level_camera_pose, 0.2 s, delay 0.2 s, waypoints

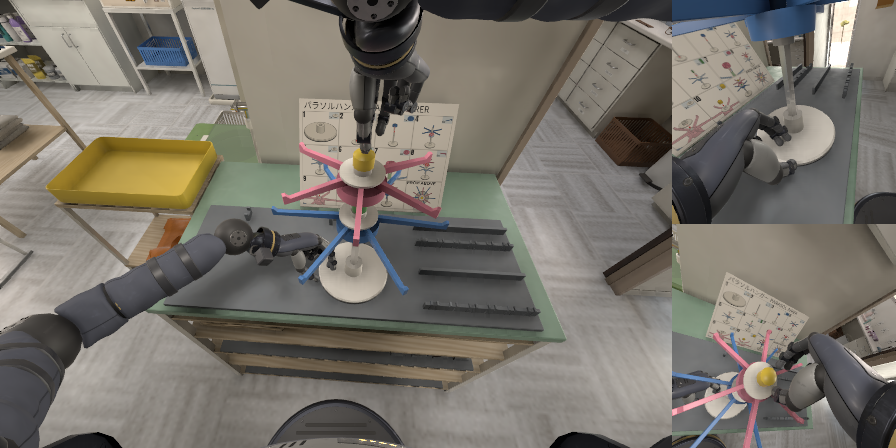R 47 218 341, -1 100 1, 38 -1 92, 30, tips 12 21 124, 24 63 125, 6 69 126, -10 43 56, -22 41 51. L -30 583 330, 45 85 -28, -74 18 -65, 29, tips 15 -25 124, 24 -69 125, 6 -69 125, -10 -40 66, -22 -39 59. Base. Head 0 51. Camera 627, 0 78 63, 100 0 0
R512555335499600501538499592030t500500500i500500500m500500500r500500500l500500500 L492646333545585472426518435029t500500500i500500500m500500500r500500500l500500500 B500500500 E500500

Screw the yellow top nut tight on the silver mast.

R533549324500600500512500599056t502489501i500518501m500513499r500497508l501498505 L475641330545585472426517435031t500501500m500499500 E499500
